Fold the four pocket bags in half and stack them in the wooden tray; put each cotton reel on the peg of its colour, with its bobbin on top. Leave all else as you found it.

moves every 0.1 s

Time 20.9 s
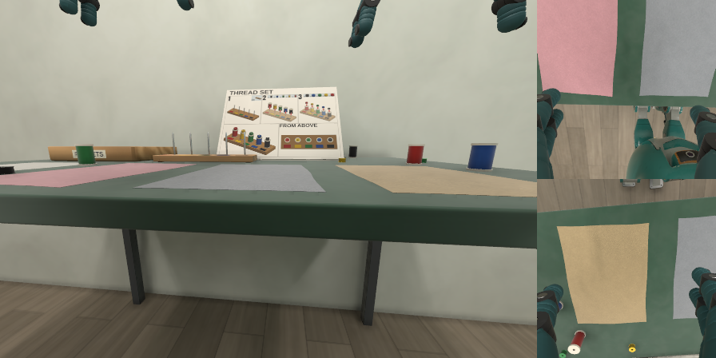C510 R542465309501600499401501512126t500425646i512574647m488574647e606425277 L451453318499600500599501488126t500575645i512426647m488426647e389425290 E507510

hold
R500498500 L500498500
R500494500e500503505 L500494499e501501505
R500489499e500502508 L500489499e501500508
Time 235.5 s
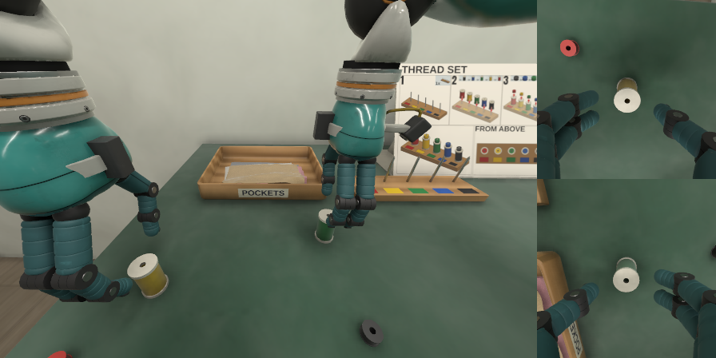C532 R529544305500600500498500400056t500463646i512536647m488536646e597478276 L462544283500600500502500600056t500537646i512464647m488464647e393457276 E503532

R500514501 L500514501e504506503
R500515501 L501515501
R500514500 L501513501
R500513500 L501512501
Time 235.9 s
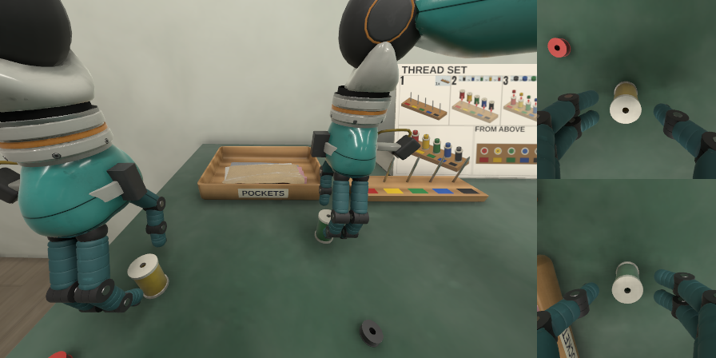C532 R529551305500600500498500400056t500463646i512536647m488536646e596482276 L462551284500600500502500600056t500537646i512464647m488464647e395460278 E503532

R500509500 L500508501
R500505500 L500505500
L500502500
hold
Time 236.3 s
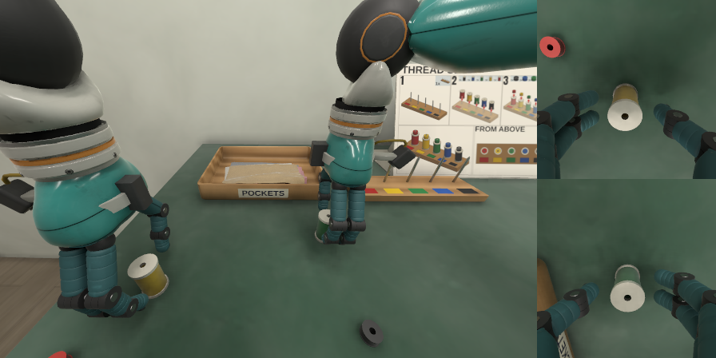C532 R529553305500600500498500400056t500463646i512536647m488536646e596483276 L462553284500600500502500600056t500537646i512464647m488464647e395462278 E503532

Rt500504500i500496500m500496500 Lt500496500i500505500m500505500
Rt500505500i500495500m500495500 Lt500495500
Rt500505500i500495500 Lt500495500i500505500m500505500
Rt500505500i500495500m500495500 Lt500495500i500506500m500506500
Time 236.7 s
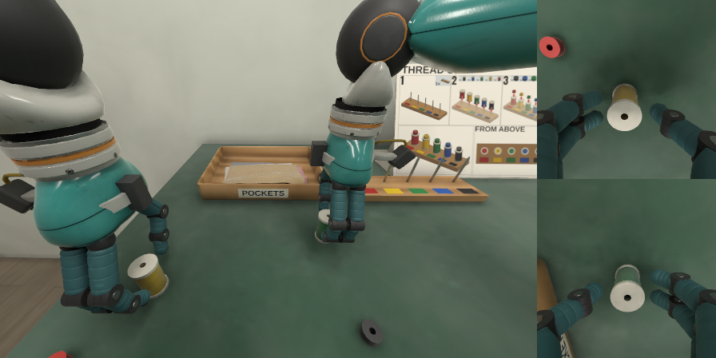C532 R529553305500600500498500400047t500467646i512532647m488532646e596483276 L462553284500600500502500600047t500532646i512469647m488469647e395462278 E503532

Rt500505500i500494500m500495500 Lt500495500i500506500m500506500
Rt500505500m500495500 Lt500494500i500506500m500506500
Rt500505500i500494500m500495500 Lt500494500i500506500m500506500
Rt500505500i500494500m500495500 Lt500494500i500506500m500506500
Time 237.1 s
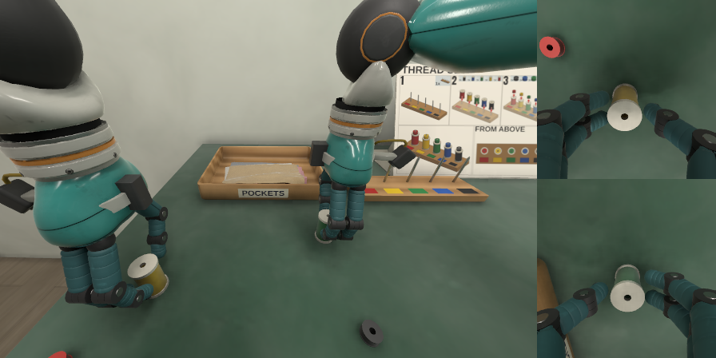C532 R529553305500600500498500400035t500473646i512525647m488526646e596483276 L462553284500600500502500600033t500526646i512476647m488475647e395462278 E503532

Rt500505500i500494500m500495500 Lt500494500i500506500m500506500
Rt500505500i500494500m500495500 Lt500494500i500506500m500506500
Rt500505500i500494500m500495500 Lt500494500i500506500m500506500
Rt500505500i500494500m500495500 Lt500497499i500503499m500502499
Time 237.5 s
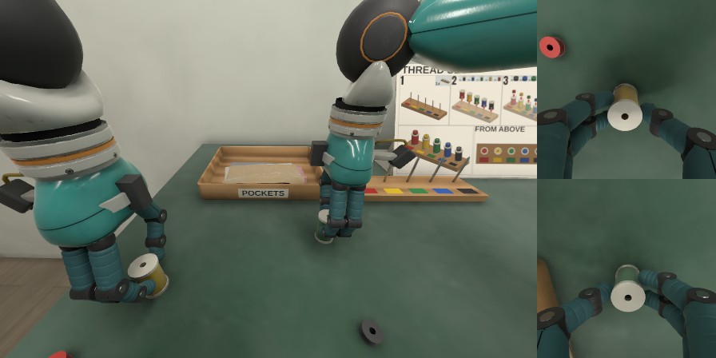C532 R529553305500600500498500400025t500478646i512519647m488521647e596483276 L462553284500600500502500600025t500521646i512480648m488480648e395462278 E503532

Rt500502500i500498500m500499500 Lt500493497i500506498m500505498
Rt500506498i500496498m500496499 Lt500488495i500510496m500509496
Rt500511495i500492496m500493497 Lt500486494i500511496m500510496
Rt500514495i500490496m500490497 Lt500486495i500511496m500510497
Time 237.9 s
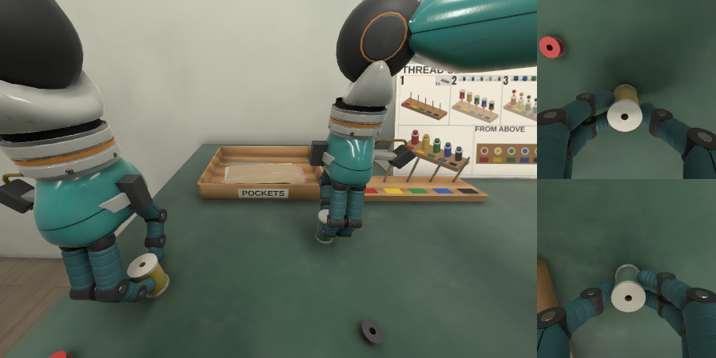C532 R529553305500600500498500400023t500480645i512518646m488521646e596483276 L462553284500600500502500600022t500520645i512480647m488481646e395462278 E503532

hold
Ri500489497m500490497
hold
Rm500489497
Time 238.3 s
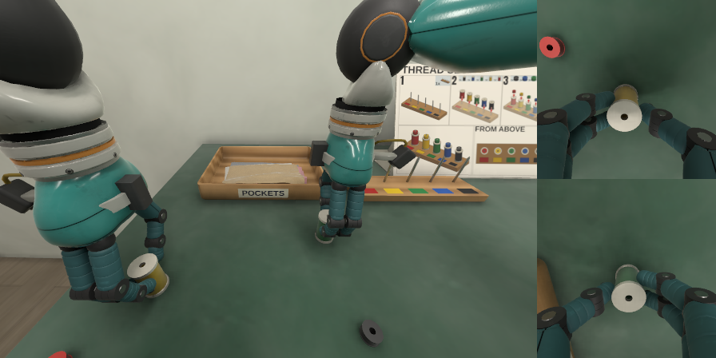C532 R529553305500600500498500400022t500480645i512518647m488520646e596483276 L462553284500600500502500600022t500520645i512480647m488481646e395462278 E503532

hold
hold
R500499500 L500499500
R500497500 L500496500
R500491500 L500491500
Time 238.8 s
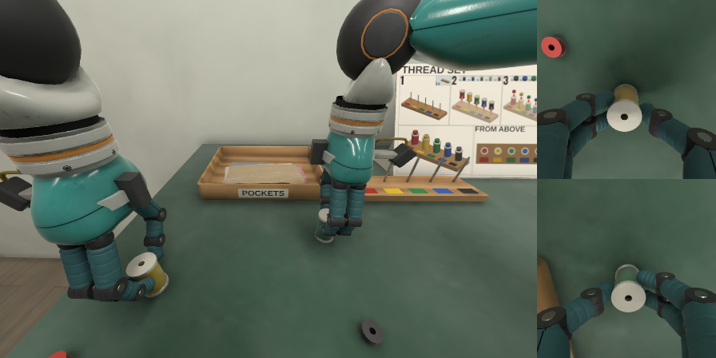C532 R529552305500600500498500400022t500480645i512518647m488520647e596483276 L462552284500600500502500600022t500520645i512480647m488481646e395461278 E503532

R500486500 L500486500
R499481501 L500481502
R498478502e499485503 L499478504
R496476505e496483505 L499476511
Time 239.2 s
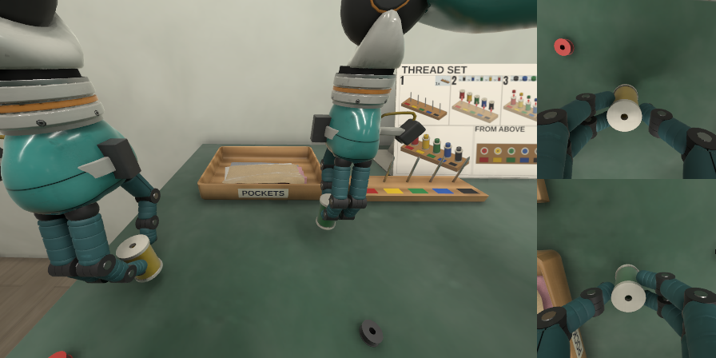C532 R528544306500600500498500400022t500480645i512518647m488520647e596478276 L462543285500600500502500600022t500520645i512480647m488481646e394457277 E503532

R493475508 L499474518
R489475511 L499474524
R488474513 L498473528
R487474514 L498473529e503484499
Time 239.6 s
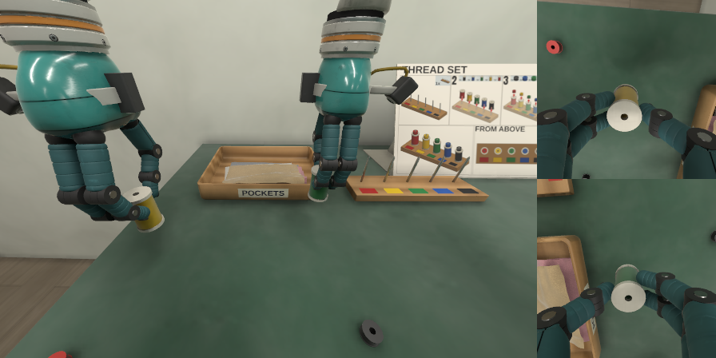C532 R523533311500600500498500400022t500480645i512518647m488520647e592472279 L461532296500600500502500600022t500520645i512480647m488481646e393451275 E503532

R487475514 L498473529
R489478512 L498477526
R492482510 L499481521
R494488506 L500488513
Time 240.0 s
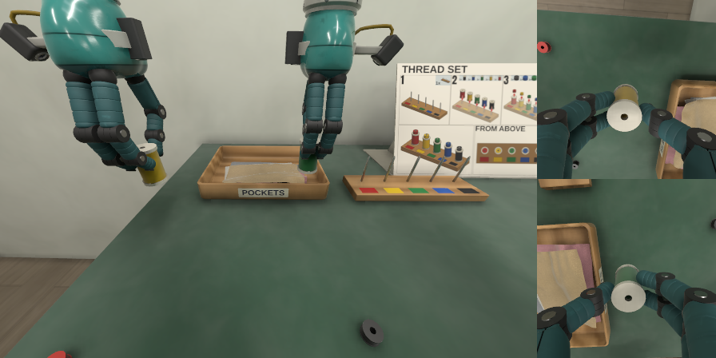C532 R519524316500600500498500400022t500480645i512518647m488520647e586467282 L461522306500600500502500600022t500520645i512480647m488481646e395446275 E503532

R497494503 L500494506
L500498503
hold
R500500500 L500500500
hold
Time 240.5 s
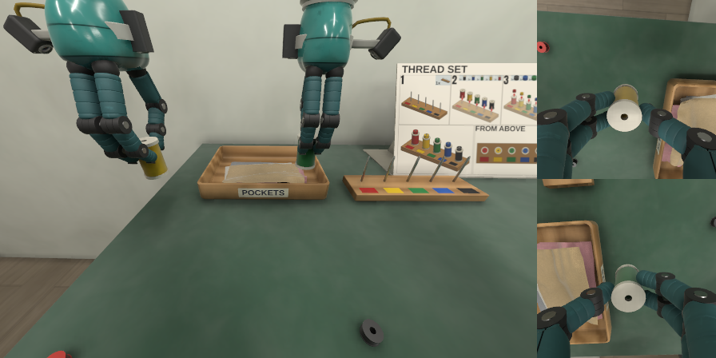C532 R519523316500600500498500400022t500480645i512518647m488520647e585467282 L461522307500600500502500600022t500520645i512480647m488481646e395445276 E503532

hold
B500498500
B501495500
B502490500
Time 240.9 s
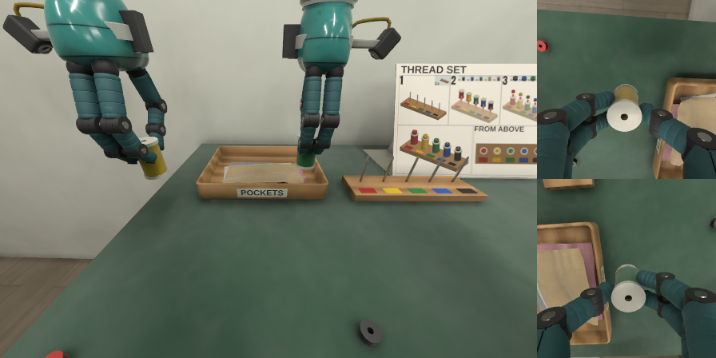C532 R519523316500600500498500400022t500480645i512518647m488520647e585467282 L461522307500600500502500600022t500520645i512480647m488481646e396445276 E503532

B502486500
B503482500
B503479500
B504475500
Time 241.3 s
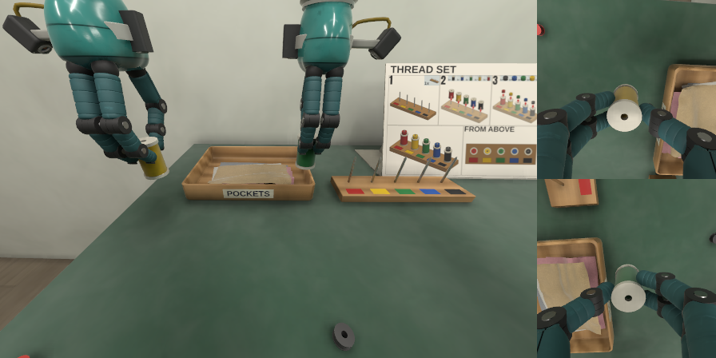C533 R518520316500600500497500400022t500480645i512518647m488520647e583464282 L460519307500600500502500600022t500520645i512480647m488481646e393443276 E503532

B504472500
B505470500
B505468499
B506465499
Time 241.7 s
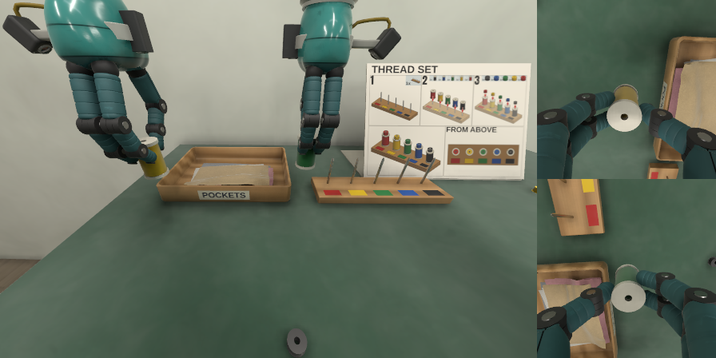C533 R518523319500600500499500400022t500480645i512518647m488520647e583466286 L460521308500600500500500600022t500520645i512480647m488481646e393445276 E503532

B506463500
B506462500
B506462500
B506461500
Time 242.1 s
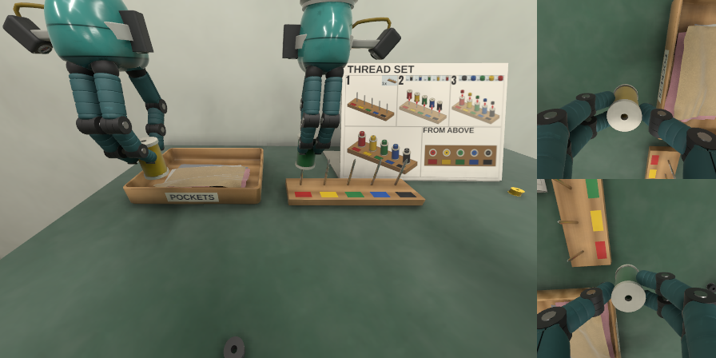C532 R519525315500600500499500400022t500480645i512518647m488520647e583469282 L461523305500600500500500600022t500520645i512480647m488481646e394447273 E503532

B506461500
B506462499
B506463499
B506464500
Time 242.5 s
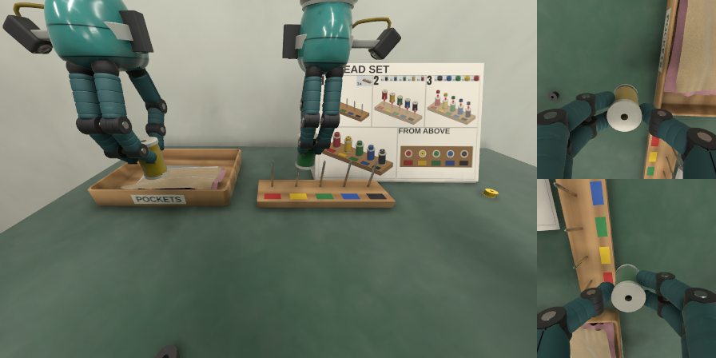C532 R518525317500600500498500400022t500480645i512518647m488520647e582469283 L460524307500600500501500600022t500520645i512480647m488481646e393448275 E503532

B506466500
B505468500
B505470500
B504473500
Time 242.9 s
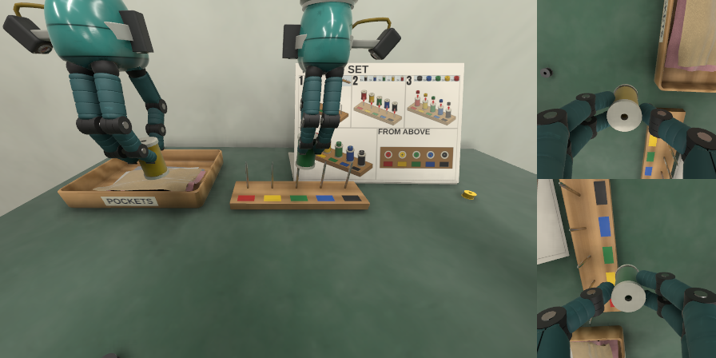C532 R518524316500600500497500400022t500480645i512518647m488520647e583468281 L460523307500600500502500600022t500520645i512480647m488481646e393447275 E503532

B504477500
B503480500
B503483500
B502487500
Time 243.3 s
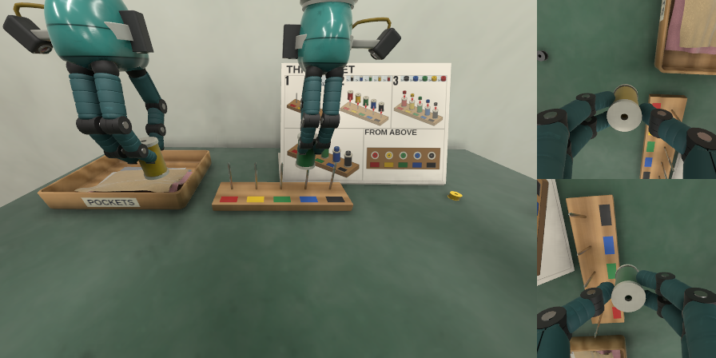C532 R519524314500600500497500400022t500480645i512518647m488520647e585468280 L461523305500600500502500600022t500520645i512480647m488481646e395446274 E503532

B501492500
B500496500
Lt500487496i500512496
hold
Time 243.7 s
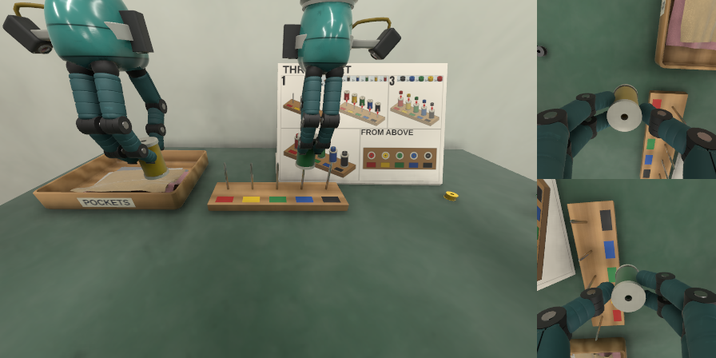C532 R518523315500600500497500400022t500480645i512518647m488520647e584467280 L460522306500600500502500600022t500520645i512480647m488481646e395446275 E503532

hold
hold
R500500501 L500500502
R498500503 L501500504
R496502508 L502500510
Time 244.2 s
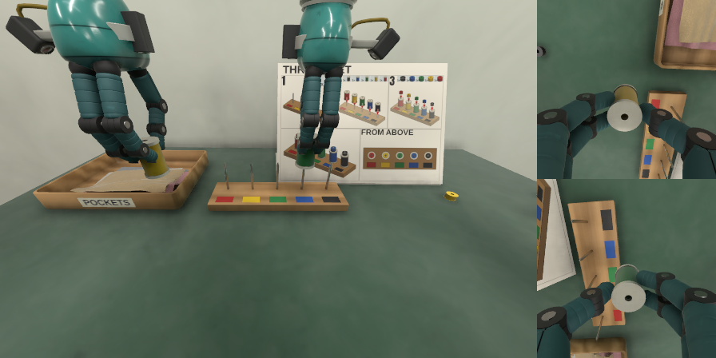C532 R518524315500600500497500400022t500480645i512518647m488520647e584467280 L460522306500600500502500600022t500520645i512480647m488481646e395446275 E503532

R494503513 L502500518
R491504517500500501500 L503500525
R489504520 L504500529
R489505522500499501500 L505500531
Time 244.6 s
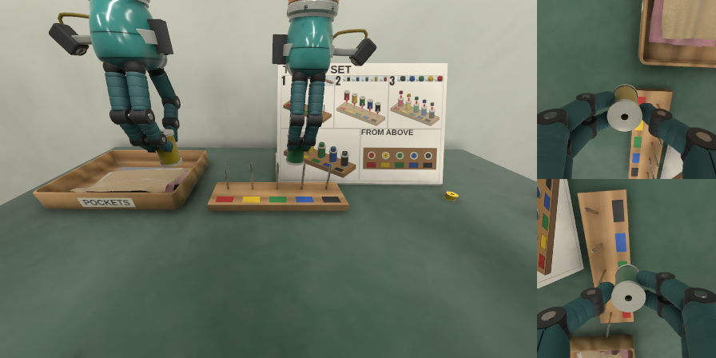C532 R515525322499600500497500400022t500480645i512518647m488520647e578468282 L462522316500600500502500600022t500520645i512480647m488481646e399448278 E503532

R489505522 L505500531
R490505519 L504501528
R492505515 L504501524
R494505511 L504502519
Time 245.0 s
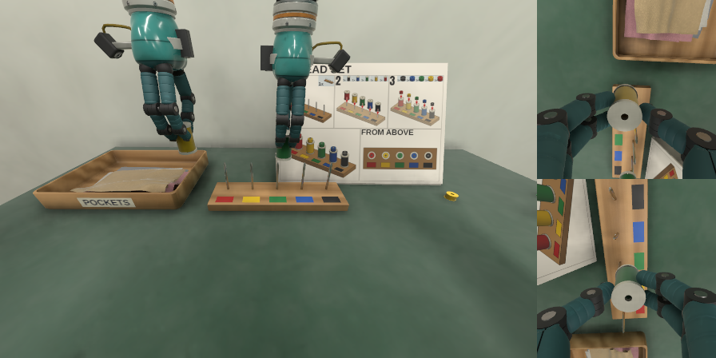C532 R510527330498600499498499400022t500480645i512518647m488520647e569470284 L464523328500600499502501600022t500520645i512480647m488481646e406450283 E503532

R495505508 L504502514
R496505506 L503502511
R498504504 L502501508
R499502502 L501501505
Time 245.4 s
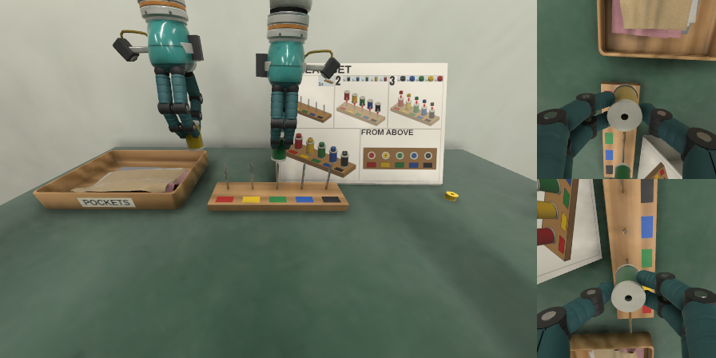C532 R509529333498600500498500400022t500480645i512518647m488520647e566470284 L465523333500600500502500600022t500520645i512480647m488481646e410452285 E503532

hold
hold
R500500500 L500500500
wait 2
R499501500
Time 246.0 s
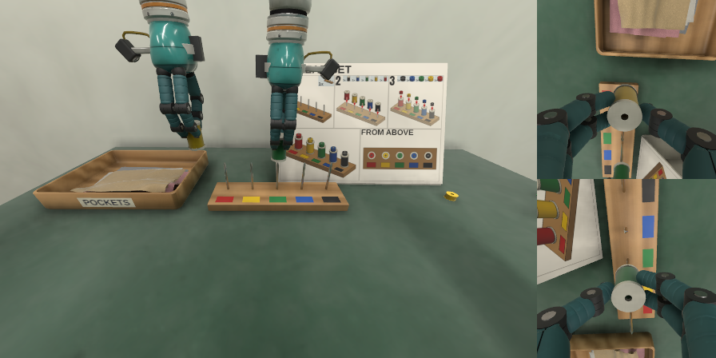C532 R509530333498600500498500400022t500480645i512518647m488520647e565471284 L465523334500600500502500600022t500520645i512480647m488481646e410452285 E503532

R499502500
R499504500
R500504500
R500505500
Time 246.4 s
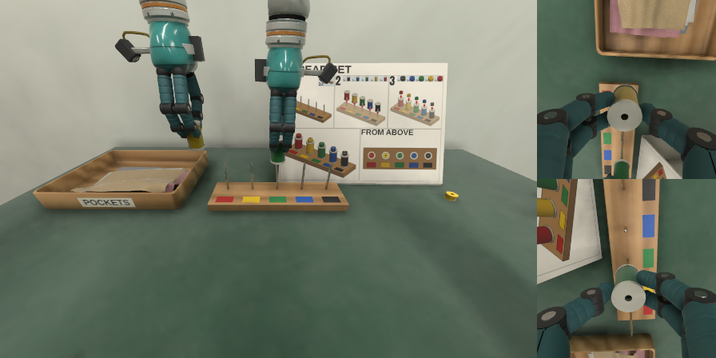C532 R508531333498600500498500400022t500480645i512518647m488520647e565471284 L465523334500600500502500600022t500520645i512480647m488481646e410452285 E503532

R500505500
R500505500
R500505500
R500505500
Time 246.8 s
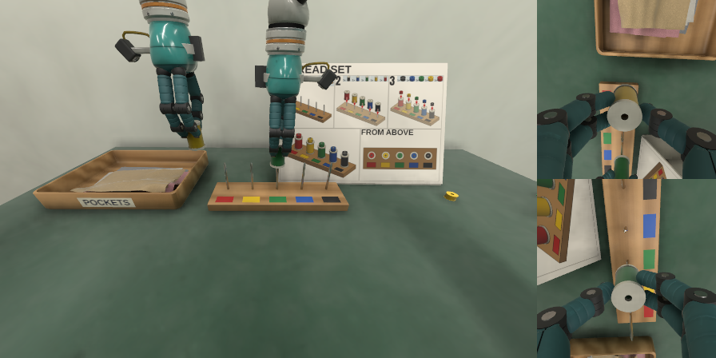C532 R508533333498600500498500400022t500480645i512518647m488520647e565473284 L465523334500600500502500600022t500520645i512480647m488481646e410452285 E503532

R500505500
R500505500
R500505500
hold
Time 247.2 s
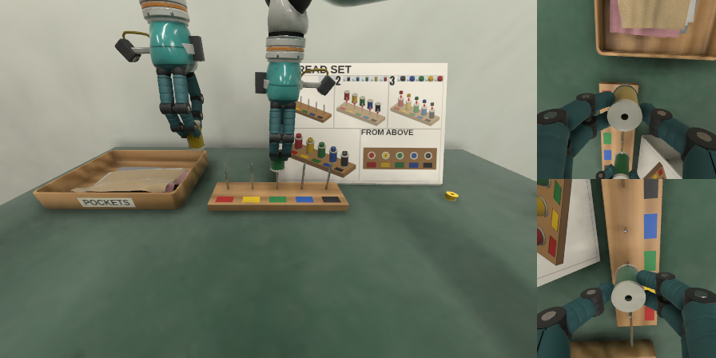C532 R508536333498600500498500400022t500480645i512518647m488520647e565474284 L465523334500600500502500600022t500520645i512480647m488481646e410452285 E503532

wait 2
R500500500
R500502500
R500506500
R500509500
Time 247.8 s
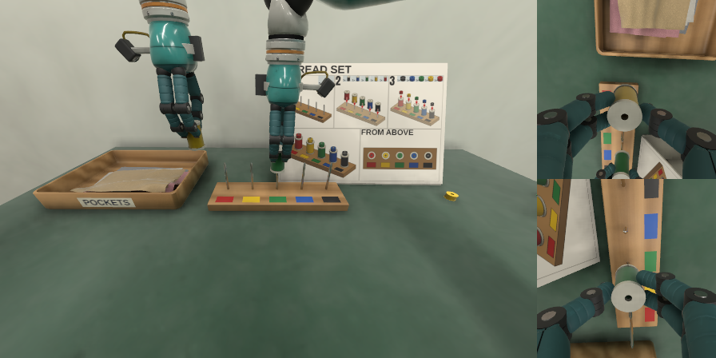C532 R508537333498600500498500400022t500480645i512518647m488520647e565474284 L465523334500600500502500600022t500520645i512480647m488481646e410452285 E503532

R500511500
R500512500
R500513500i500491497m500489496
R500512500
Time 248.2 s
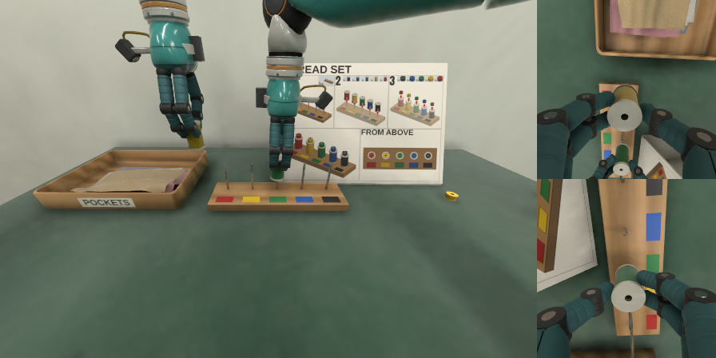C532 R508542333498600500498500400022t500480645i512518647m488520647e564477283 L465523334500600500502500600022t500520645i512480647m488481646e410452285 E503532

R500512500
R500513500
R500512500
R500510500
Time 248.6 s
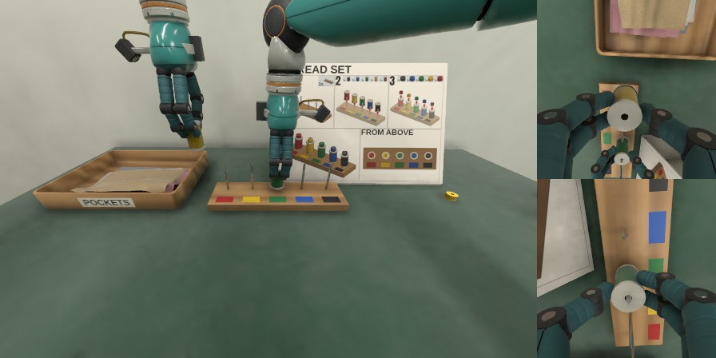C532 R508547333498600500498500400022t500480645i512518647m488520646e564480283 L465523334500600500502500600022t500520645i512480647m488481646e410452285 E503532

R500506500
R500503500
R500501500
hold
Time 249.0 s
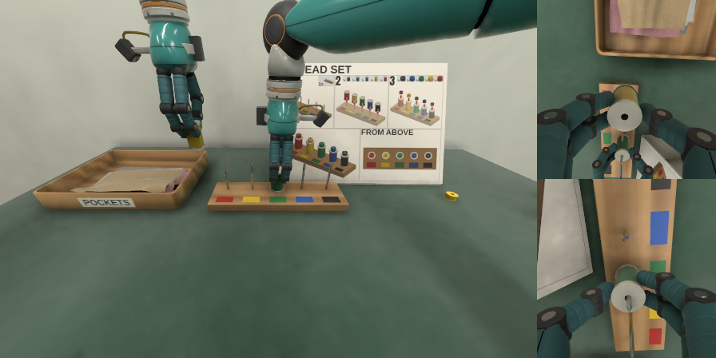C532 R509549333499600500498500400022t500480645i512518647m488520646e563481283 L465523334500600500502500600022t500520645i512480647m488481646e410452285 E503532

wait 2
Rt500506498i500495499m500494498
Rt500501500i500499500m500499500
Rt500498500i500502500m500501500
Rt500498500i500503500m500503500
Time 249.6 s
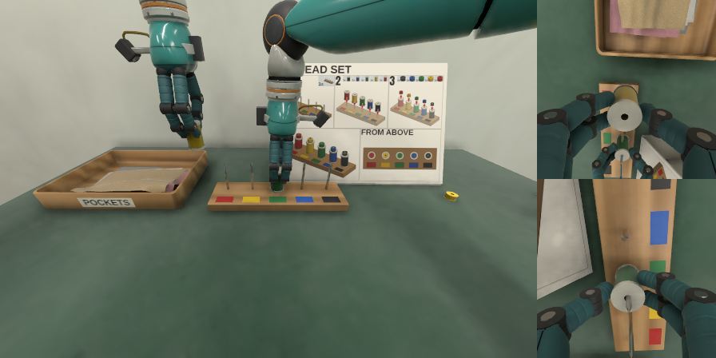C532 R508549333498600500498500400025t500478646i512519647m488521647e563481283 L465523334500600500502500600022t500520645i512480647m488481646e410452285 E503532

Rt500497500i500504500m500504500
Rt500492500i500510500m500508500
Rt500492500m500508500
Rm500505500
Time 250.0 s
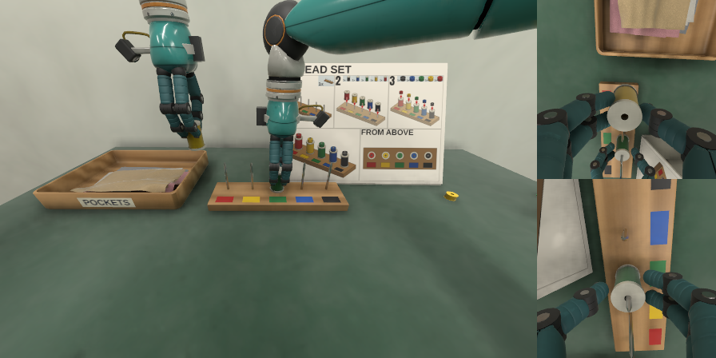C532 R509549333499600500498500400038t500471646i512527647m488528647e563481283 L465523334500600500502500600022t500520645i512480647m488481646e410452285 E503532

hold
Rm500501500
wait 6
R500499500
R500498500
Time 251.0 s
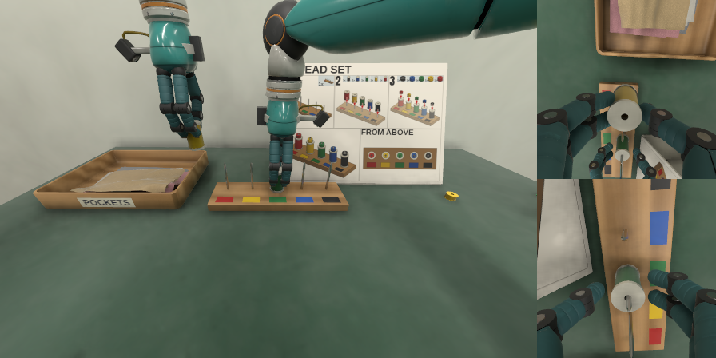C532 R509549333499600500498500400044t500469646i512530647m488530647e563481283 L465523334500600500502500600022t500520645i512480647m488481646e410452285 E503532

R500493500e501493501
R500489500e501490502
R500484500
R500481500
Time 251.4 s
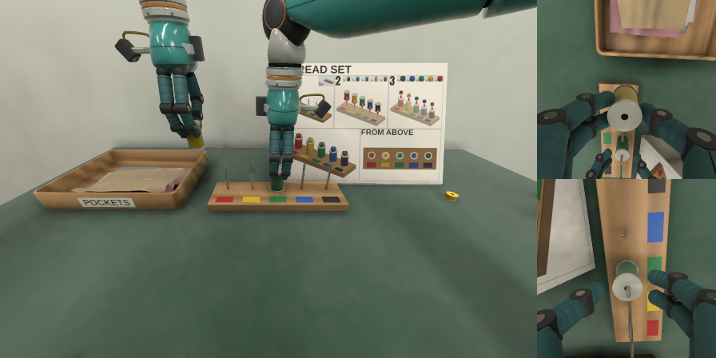C532 R508543333498600500498500400044t500469646i512530647m488530647e564478283 L465524334500600500502500600022t500520645i512480647m488481646e410452285 E503532

R501479500
R502479499
R507480496
R512480494
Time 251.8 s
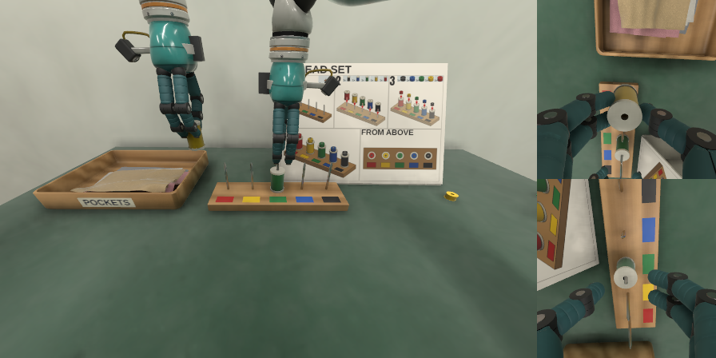C532 R511534332498600500498500400044t500469646i512530647m488530647e567473284 L465523334500600500502500600022t500520645i512480647m488481646e410452285 E503532

R517481492
R519483491500500499500
R518486491
R514489492
